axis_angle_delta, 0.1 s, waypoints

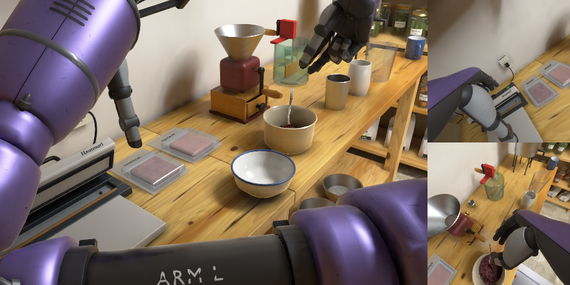R 604 -315 227, 34 54 -77, 18 -84 -50, 40, tips 26 49 218, 41 115 219, 11 115 219, -17 70 116, -37 68 104. L 737 333 248, 0 0 -100, -100 0 0, 168, tips 26 19 216, 37 -182 218, 7 -183 219, -22 -184 213, -49 -181 180. Camera 86 727 613, 57 -65 -50, -77 -64 -3

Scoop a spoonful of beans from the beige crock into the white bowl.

right position: -0.2 -0.4 -1.3; rotation: 0.27 0.47 -0.84 6.5; gripper: 4.0; thumb: 0.0 0.0 0.0; index: 0.0 0.0 0.0; middle: 0.0 -0.1 0.0; ring: 0.0 0.1 0.0; little: 0.0 0.0 0.1
left position: 0.0 0.0 0.1; rotation: -0.63 -0.76 -0.14 0.1
